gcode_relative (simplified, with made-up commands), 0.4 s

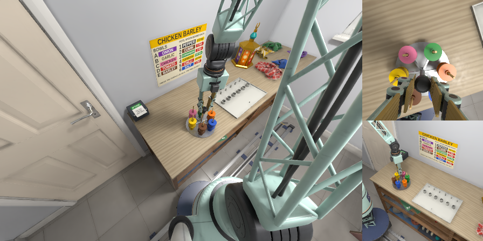R 524 32 191, 0 0 -100, 13 -99 0, 34. Base. Camera 52 205 736, 58 -4 -81, -7 -100 0

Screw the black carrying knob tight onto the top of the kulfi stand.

G91 G1 X0.0 Y0.0 Z0.0 A0.0 B-0.1 C-22.9 S23.6
